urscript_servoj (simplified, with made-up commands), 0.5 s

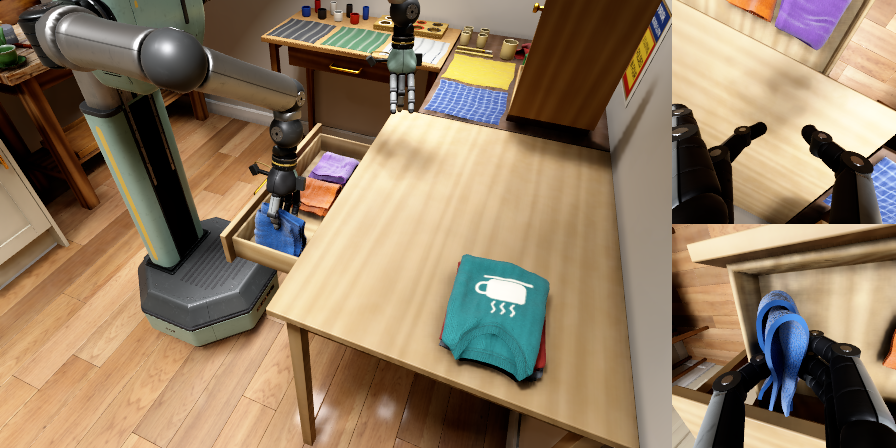R joints 98 15 -124 98 -74 1 81, 489 -165 784, -1 -28 -96, 0 96 -28, 8, tips 0 -14 146, 23 15 146, 0 11 147, -23 15 147. L joints 113 34 -125 76 -61 27 65, 662 254 941, 10 -18 -98, -32 92 -20, 40, tips 0 30 145, 23 -101 131, 0 -28 147, -23 -102 129. Torso joints 686. Base. Camera 905 -811 1508, -27 66 -70, 92 38 1
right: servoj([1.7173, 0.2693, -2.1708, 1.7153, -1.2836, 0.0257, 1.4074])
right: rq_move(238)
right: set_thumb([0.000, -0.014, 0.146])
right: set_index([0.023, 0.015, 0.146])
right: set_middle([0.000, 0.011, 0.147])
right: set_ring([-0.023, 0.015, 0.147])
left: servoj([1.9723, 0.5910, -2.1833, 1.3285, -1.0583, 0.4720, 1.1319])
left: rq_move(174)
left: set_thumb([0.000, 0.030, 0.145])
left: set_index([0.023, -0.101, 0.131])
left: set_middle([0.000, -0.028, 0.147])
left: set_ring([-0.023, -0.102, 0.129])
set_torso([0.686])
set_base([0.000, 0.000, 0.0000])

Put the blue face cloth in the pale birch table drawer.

right: servoj([1.6657, 0.1102, -2.2286, 1.5949, -1.2936, 0.0429, 1.4567])
right: rq_move(255)
right: set_thumb([0.000, -0.010, 0.146])
right: set_index([0.023, 0.015, 0.147])
right: set_middle([0.000, 0.004, 0.145])
right: set_ring([-0.023, 0.014, 0.147])
left: servoj([1.9681, 0.5914, -2.1836, 1.3284, -1.0541, 0.4692, 1.1324])
left: rq_move(175)
left: set_index([0.023, -0.103, 0.129])
left: set_ring([-0.023, -0.103, 0.129])
set_torso([0.689])
set_base([0.000, 0.000, -0.0002])
